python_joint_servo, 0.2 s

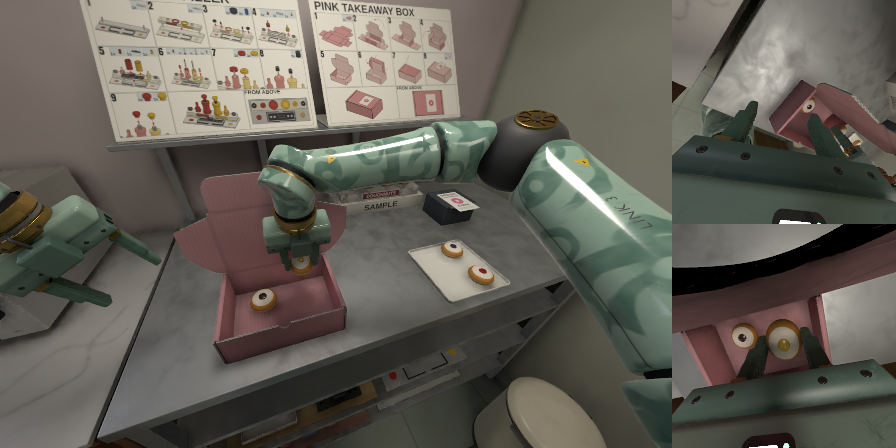R joints 121 21 -104 97 -114 93 -130, 541 -62 110, 21 -1 -98, -5 -100 0, 46. L joints 116 56 -87 110 132 -94 112, 517 203 180, 18 -32 -93, 44 -82 37, 70. Torso joints 232. Base. Head -18 35. Camera 197 -27 442, 78 -25 -57, -31 -95 0
right.servo_j([2.105, 0.359, -1.822, 1.702, -1.991, 1.624, -2.260])
right.gripper.move(0.046)
left.servo_j([2.028, 0.976, -1.525, 1.914, 2.305, -1.646, 1.954])
left.gripper.move(0.070)
torso.move(0.232)
base.move(0.000, 0.000, 0.000)
head.move(-0.315, 0.612)

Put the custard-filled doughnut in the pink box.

right.servo_j([2.095, 0.341, -1.818, 1.690, -1.997, 1.614, -2.249])
right.gripper.move(0.045)
left.servo_j([2.028, 0.975, -1.525, 1.914, 2.305, -1.645, 1.954])
